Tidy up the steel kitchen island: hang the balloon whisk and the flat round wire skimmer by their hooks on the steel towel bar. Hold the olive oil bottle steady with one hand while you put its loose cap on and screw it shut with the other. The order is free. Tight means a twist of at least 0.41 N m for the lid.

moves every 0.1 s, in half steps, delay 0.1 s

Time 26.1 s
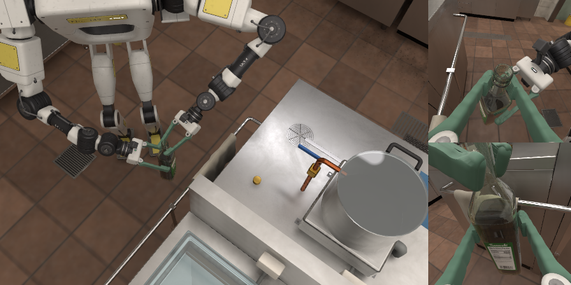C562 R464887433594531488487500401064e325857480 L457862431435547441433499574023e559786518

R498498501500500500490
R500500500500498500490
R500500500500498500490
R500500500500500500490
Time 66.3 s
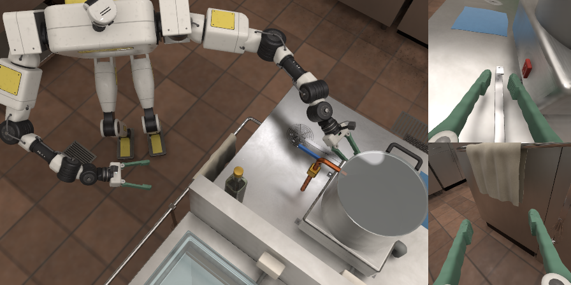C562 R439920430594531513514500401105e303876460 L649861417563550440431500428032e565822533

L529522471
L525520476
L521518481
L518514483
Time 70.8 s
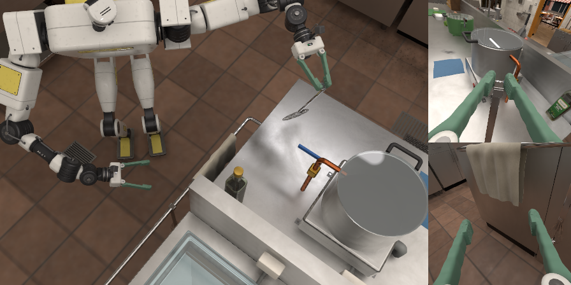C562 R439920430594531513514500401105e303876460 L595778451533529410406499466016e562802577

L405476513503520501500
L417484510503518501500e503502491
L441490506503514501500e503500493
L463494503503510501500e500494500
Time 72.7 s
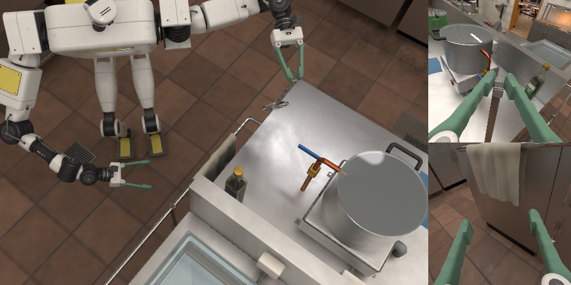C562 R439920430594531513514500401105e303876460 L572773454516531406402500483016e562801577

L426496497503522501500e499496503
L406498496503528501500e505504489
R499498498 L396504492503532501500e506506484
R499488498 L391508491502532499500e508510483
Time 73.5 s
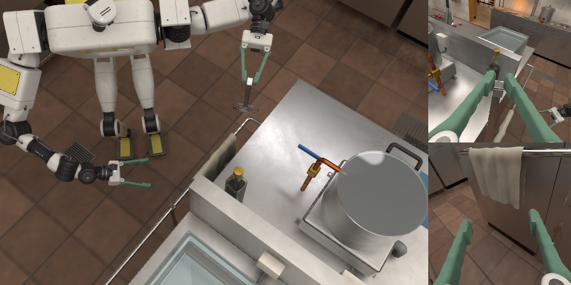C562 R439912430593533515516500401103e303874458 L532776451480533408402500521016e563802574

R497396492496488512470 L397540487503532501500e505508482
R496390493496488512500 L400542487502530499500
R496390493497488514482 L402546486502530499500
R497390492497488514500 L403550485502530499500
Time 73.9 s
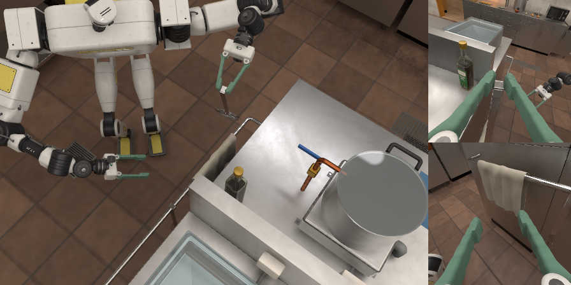C562 R438890428588542521524499403065e302861448 L510785448461535415409500542016e564803570

R497390492498488511485 L406554486503530498500
R497392492498488511500 L410556483503530498500
R497392492496488512500 L410560481502530499500
R497402492496488512500 L413562479502530499500
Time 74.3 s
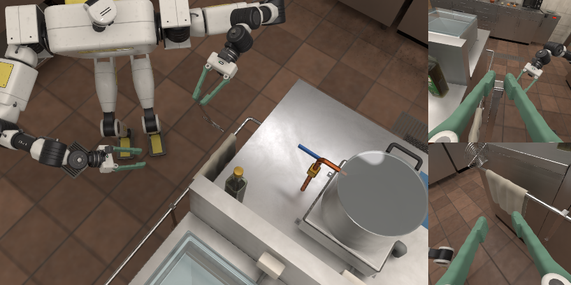C562 R437866426582550527532499405045e307842439 L490796445444537426420500561016e565805561

R497416492498490511500 L416562479503528501500
R499442496500492507500 L418564478503528498500
R499464498 L417564476503530498500e496532411
R499484498 L419566472502532499500
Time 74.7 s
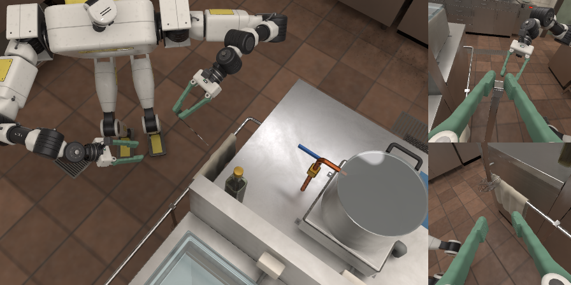C562 R437850425577556532538500407045e313825433 L472810440430539440436500576016e567810545

R499494498 L422564470502532499500
L432560473503530498500
L443550476503526498500
L459534482501518497500
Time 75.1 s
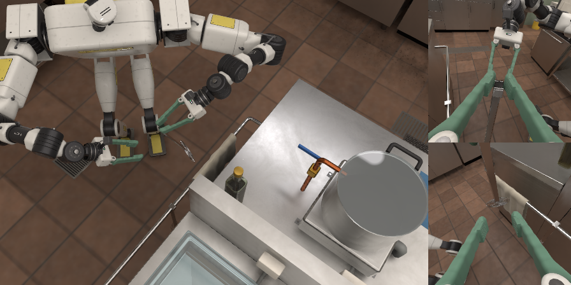C562 R436849425577556532538501407045e313824433 L456823434418540459455500589016e564818524

R500500500498500501500 L473520489499510498500
L491508497502504499500
R501498502 L498502501
hold
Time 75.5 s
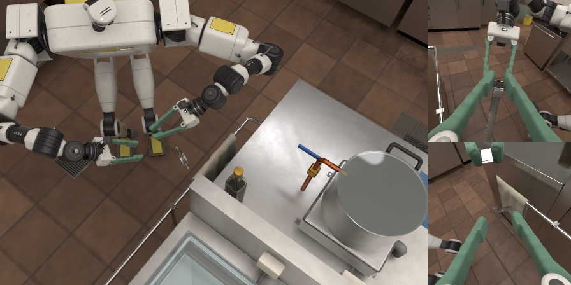C562 R436849425577556531538500407045e313823433 L451827432415540465462499592016e561822515

L500500500499500498500
hold
hold
R504502502 L500498500
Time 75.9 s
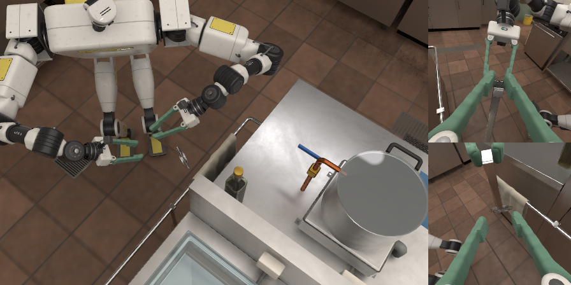C562 R437849425577556531538500407045e313823433 L451828432416541465462500592016e561822515

R511502505502500499500
R521504510
R531506513501500497497
R538508518502498496500
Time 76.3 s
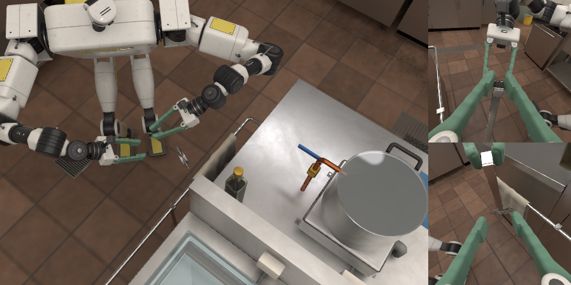C562 R440849426577555532538501407045e315824433 L451827431416541465462500592016e561822515

R544508519502498496496
R547508519502500496500
R546508522502500496500
R545508520502500496500
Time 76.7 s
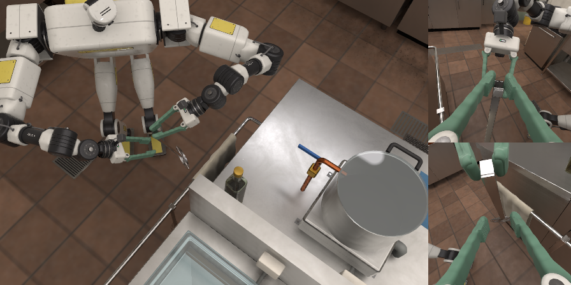C562 R449851431578553534539501408040e321827433 L451827431416541465462500592016e561822515

R545506520502500496497
R541508518
R534508515501500497500
R524504511
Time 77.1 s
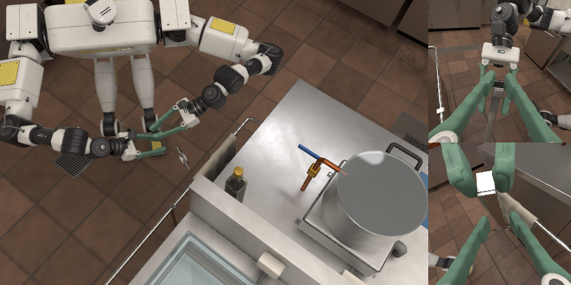C562 R458853435579551535539502408037e329829433 L451827431416541465462500592016e561822515

R513502506 L500500500
R507500503
hold
hold
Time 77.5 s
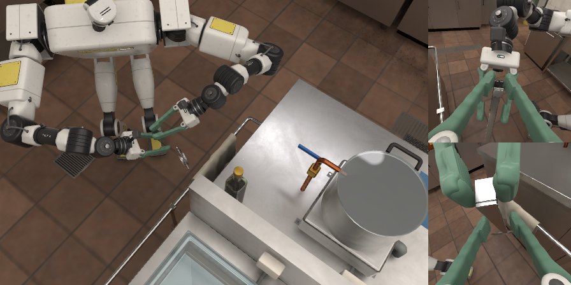C562 R461853436579550535539501408037e331830433 L451827431416541465462500592016e561822515

R500500500502500499463
hold
hold
hold
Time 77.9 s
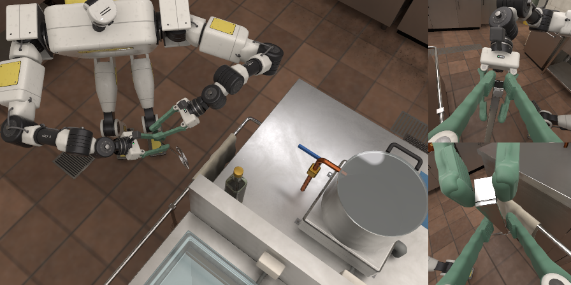C562 R461853436580549535539502408019e331831434 L451828431416541465462500592016e561822515

hold
hold
hold
hold
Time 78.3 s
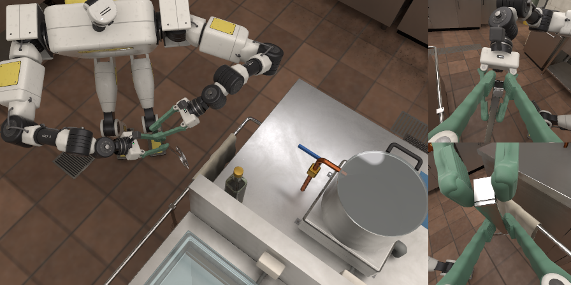C562 R461853436579549535539502408017e331831434 L451827432416541465462500592016e561822515

L500500500500500500523
hold
hold
hold
hold
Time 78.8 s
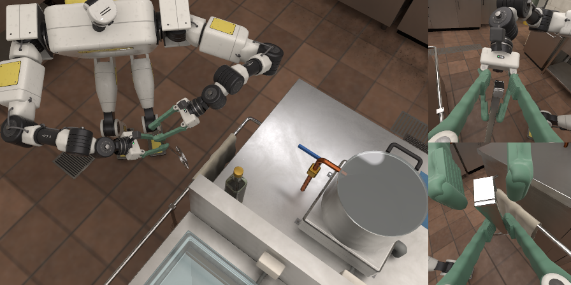C562 R461854436579550535539502408017e331830434 L451827431416541465462500592040e561822515

hold
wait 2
L509494503
R497498499 L520484508
R493496500498500504500 L536470514
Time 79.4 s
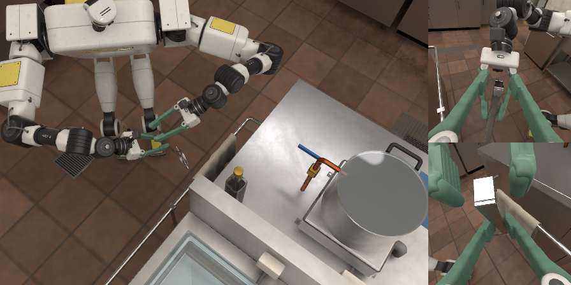C562 R461853436579550535539502408017e331830434 L453827432416541465462500592040e561822515

R484494501496500508500 L551460522
R469490501492500517500 L558456526
R455488501489500524500 L556458525
R447486497487502528500 L541466518
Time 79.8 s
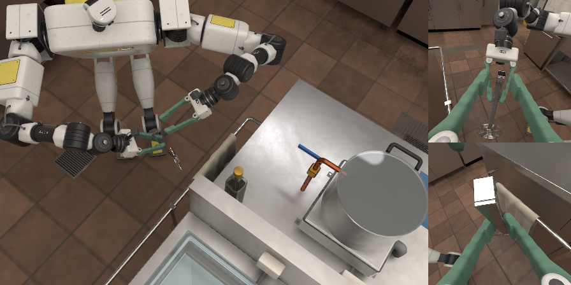C562 R456852436575558533539501408017e330826433 L463818436416541465461500592040e564818524

R447494490487506528500e491428494 L526478509
R454512471491512523500e479440497 L509492503
R463532452494520516500 L503498501
R475554435498528508500
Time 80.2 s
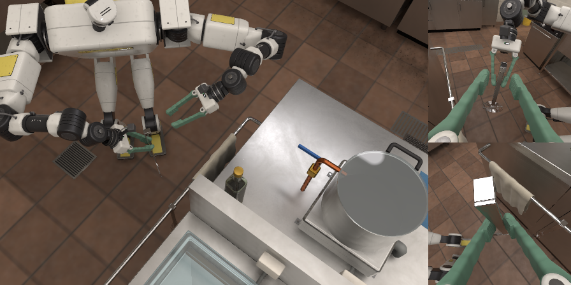C562 R446853432564573523533501405017e327812432 L468814439416541465462500592040e565815528

R484566422499534503500
R488574417500536500500
R488574414500536500500
R489574416500536500500e490556507
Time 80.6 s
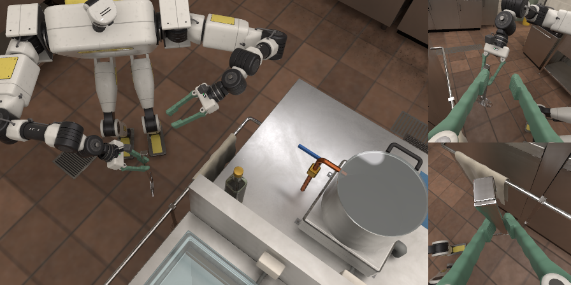C562 R442867415566575507509501400017e323818432 L468814438416541465462500592040e565815528

R489576416500536500500
R492576416499536498500
R491576415499538498500
R492576416500538500500
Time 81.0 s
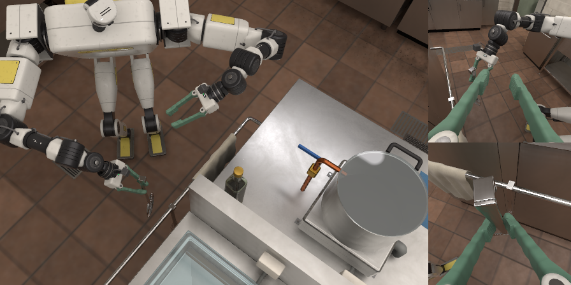C562 R440884397566575489483501401017e322829433 L468814438416541465462500592040e565815528

R493576418500536500500
R496576418498536501500
R496576418497536499500
R498570425499534498500
